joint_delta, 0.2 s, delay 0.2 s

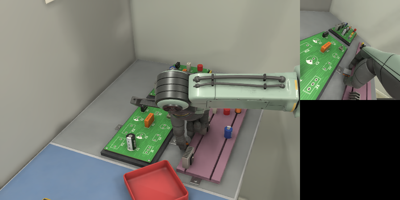R joints -21 4 86 -35 -101 105, 486 28 23, 0 0 -100, 5 -100 0, 21, tips 19 28 149, 20 84 150, 8 52 90, -13 48 80. Torso joints 759. Base. Camera 217 639 603, 43 -71 -56, -87 -48 -7

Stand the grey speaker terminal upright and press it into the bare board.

R500500500500500500490t500508500i500493500m500500500r500499500 B500500500
